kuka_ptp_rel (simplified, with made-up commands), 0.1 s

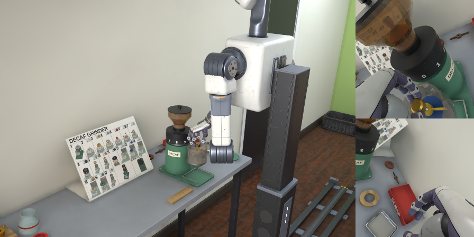R joints -11 48 10 112 66 -67 -27, 437 -372 291, 0 0 -100, 82 57 0, 26, tips 15 26 124, 24 67 125, 7 67 125, -10 40 66, -21 39 60. L joints -5 -1 -57 108 -41 -97 74, 328 -26 194, 0 0 -100, -90 -43 1, 19, tips 15 -29 124, 24 -63 125, 6 -63 125, -10 -43 56, -22 -42 51. Torso joints 921. Base. Camera -642 1353 961, 58 -73 -36, -77 -63 3

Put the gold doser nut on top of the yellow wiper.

R: GRIP(26.6)
L: PTP_REL {A1 -0.03, A2 0.00, A3 -0.05, A4 -0.18, A5 -0.13, A6 0.07, A7 0.09}
L: GRIP(3.7)
L: SET_thumb({thumb_x -0.3, thumb_y 1.8, thumb_z 1.0})
L: SET_index({index_x 0.3, index_y -0.9, index_z 0.4})
